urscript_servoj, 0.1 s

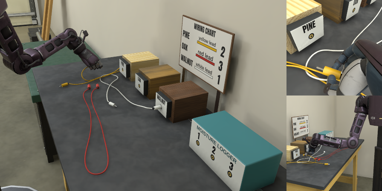R joints 18 -2 32 91 -43 -81 107, 445 -423 60, 51 -21 -83, -61 -77 -18, 3, tips 14 26 90, 16 46 92, 6 37 53, -8 34 48, -18 34 43. Torso joints 776. Base. Camera -826 -738 586, 88 6 -46, 8 -100 2
servoj([0.3101, -0.0393, 0.5574, 1.5923, -0.7473, -1.4051, 1.8714])
rq_move(245)
set_thumb([0.014, 0.026, 0.090])
set_index([0.016, 0.046, 0.092])
set_middle([0.006, 0.037, 0.053])
set_ring([-0.008, 0.034, 0.048])
set_little([-0.018, 0.034, 0.043])
set_torso([0.776])
set_base([0.000, 0.000, 0.0000])

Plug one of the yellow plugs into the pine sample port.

servoj([0.4233, -0.0501, 0.6922, 1.4616, -0.8918, -1.4217, 2.0172])
rq_move(255)
set_thumb([0.016, 0.041, 0.082])
set_index([0.019, 0.030, 0.081])
